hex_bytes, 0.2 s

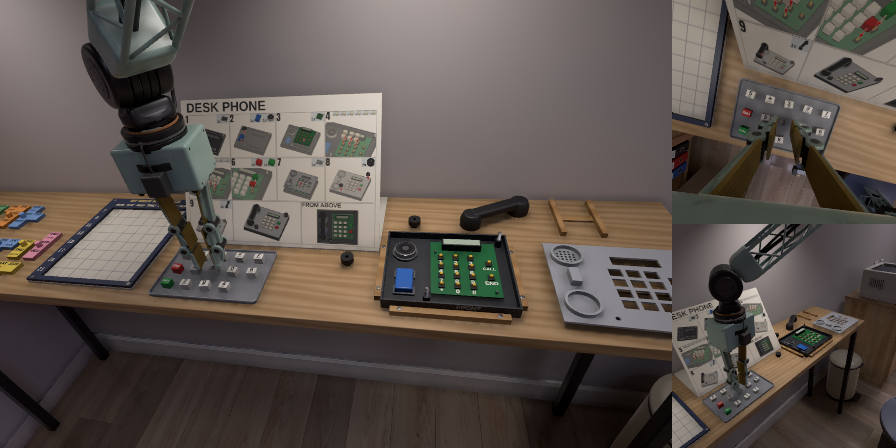R -294 463 543, 0 100 0, 100 0 -6, 26. Camera 520, -6 61 79, 99 11 0

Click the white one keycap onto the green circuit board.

8057FD81B800800800D99
